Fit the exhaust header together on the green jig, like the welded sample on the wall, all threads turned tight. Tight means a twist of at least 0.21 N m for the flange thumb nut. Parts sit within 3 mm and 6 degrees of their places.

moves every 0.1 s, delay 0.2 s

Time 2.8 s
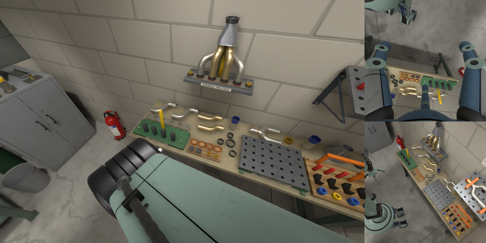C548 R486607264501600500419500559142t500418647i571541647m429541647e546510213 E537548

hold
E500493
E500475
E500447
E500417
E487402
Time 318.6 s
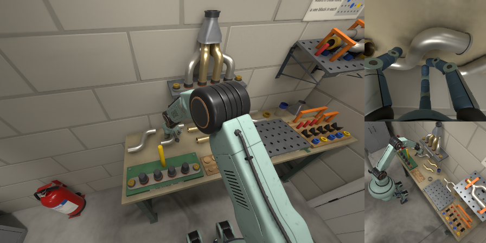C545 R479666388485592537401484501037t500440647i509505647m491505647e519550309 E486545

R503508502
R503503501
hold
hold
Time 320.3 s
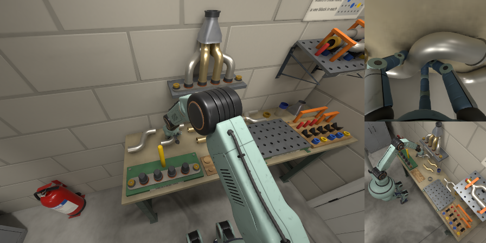C545 R480671390485592537401484501021t500454646i505501647m495502646e519553311 E486545

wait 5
R500498500
hold
R500497500
hold
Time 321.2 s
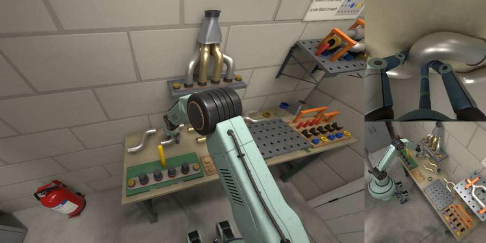C545 R480671390485592537401484501020t500455646i504501647m495502646e519553311 E486545

hold
hold
R501494499
R501487498500499500500
R502476495501499498500
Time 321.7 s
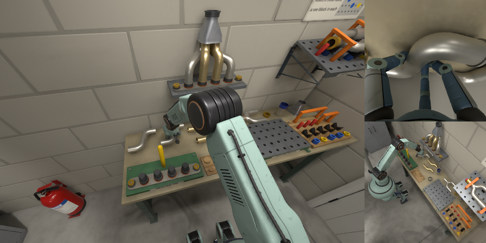C545 R480670390485592537401484501020t500455646i504501647m495502646e519553311 E486545

R504467490502498495500
R506467484504497492500
R507472480505496489500
R508476478505495487500
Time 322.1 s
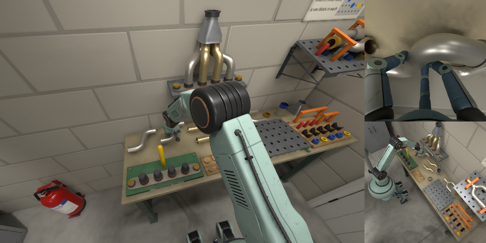C545 R481659387488591539401488498020t500455646i504501647m495502646e521544304 E486545

R509477476506495486500
R510477473507494486500
R511476471508493484500
R512474470510493483500
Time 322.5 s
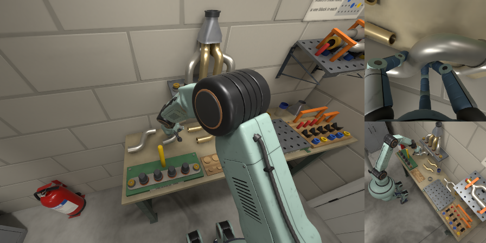C545 R485649377502588547401507490020t500455646i504501647m495502646e521534294 E486545

R512474469511492482500
R512475469511492482500
R511478471512492483500
R510482471513492483500
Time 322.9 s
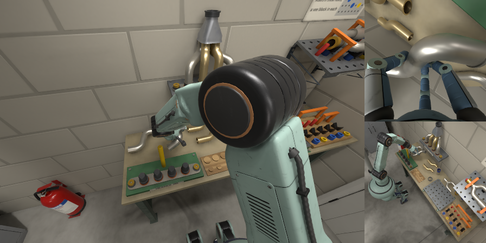C545 R491638364516578561408534481020t500455646i504501647m495502646e523525282 E486545

R509486471512493483500
R508490472512493483500
R506493473513493483500
R504496475513494484500
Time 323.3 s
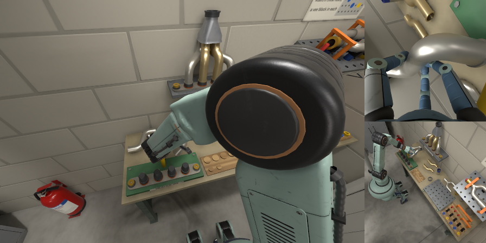C545 R495630352525559577422559480020t500456646i504501647m495502647e522522276 E486545

R502498476513494484500
R499499479513494484500
R497500482513494484500
R495503485512494484500
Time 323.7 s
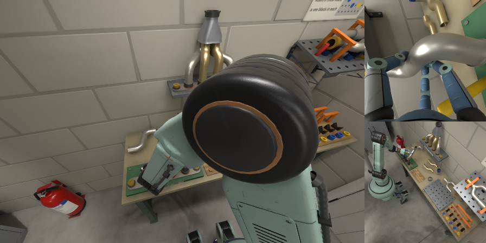C545 R497628342528536589440579486020t500456646i504501647m495503647e512527276 E486545

R493505487513494484500
R492507489513495485500
R491510492511496486500i462479461
R494511495507497491500
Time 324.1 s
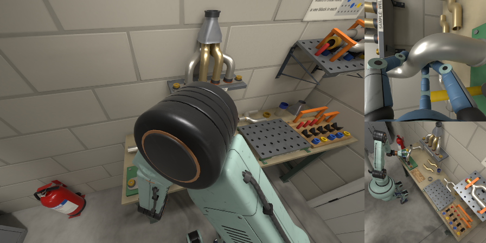C545 R494629336524512596462592498020t500456646i504501647m495503647e497539278 E486545

R498510498503499497500
R501506500
hold
R500499500500500500500
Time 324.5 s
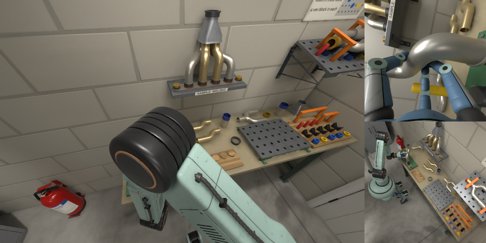C545 R492633334522500598472596506020t500456646i504501647m495503647e489547280 E486545

R500499500
hold
hold
hold
hold
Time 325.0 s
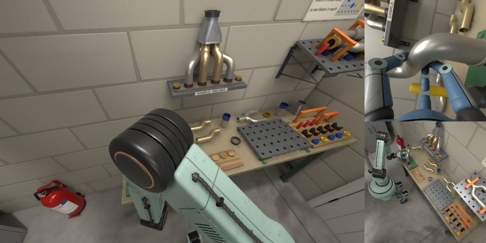C545 R492633334522501598472596506020t500456646i504501647m495503647e489547280 E486545

hold
R500500500
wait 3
R500502500
R500505500500499500500
R500509501499497501500
R500511501499497501500
R500511501
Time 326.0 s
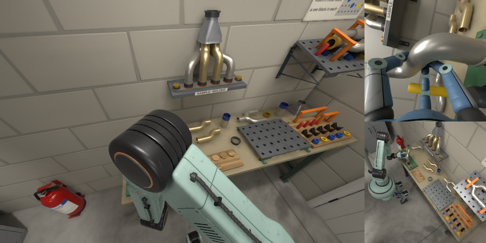C545 R492635334521501598472596505020t500456646i504501647m495503647e488549281 E486545

R500511500
R500513500500499501500
R500517499500498500500
R500517499500497500500
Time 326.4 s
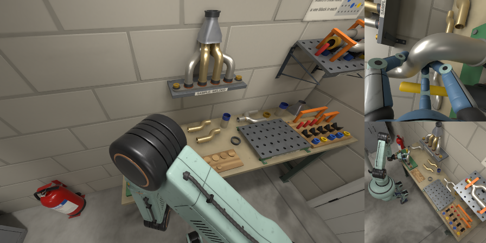C545 R492640334518502598471596504020t500456646i504501647m495503647e485554283 E486545

R500514499
R499509500499499499500
R498505500498500498500
R499502501499500498500
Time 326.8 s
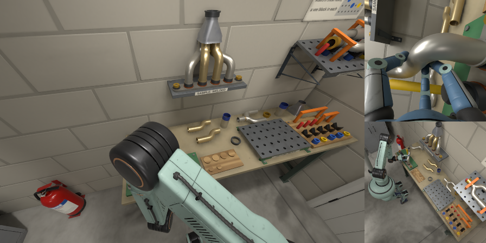C545 R492647334515502599470595503020t500456646i504501647m495503647e482560285 E486545

R500501501499500498500
R500501500
hold
hold
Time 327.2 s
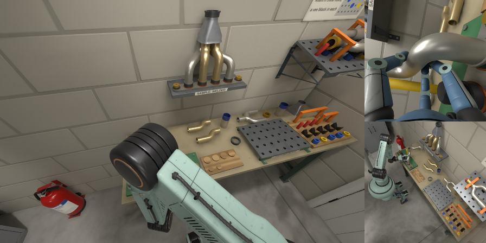C545 R491648335515503599474596501020t500456646i504501647m495502647e482560285 E486545

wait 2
R500501500t500484500i492497494m505497496
Rt500470497i502503499m498502500
Rt500470497
Rt500486498i501503500
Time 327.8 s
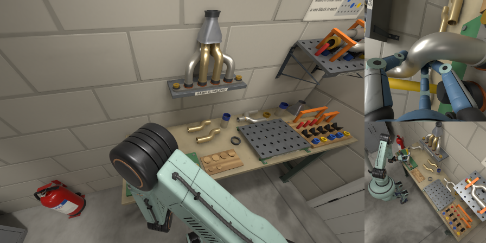C545 R491649334515503599474596501031t500442646i506501647m494502647e482561285 E486545

Rt500507502
Rt500514503
Rt500512502
hold
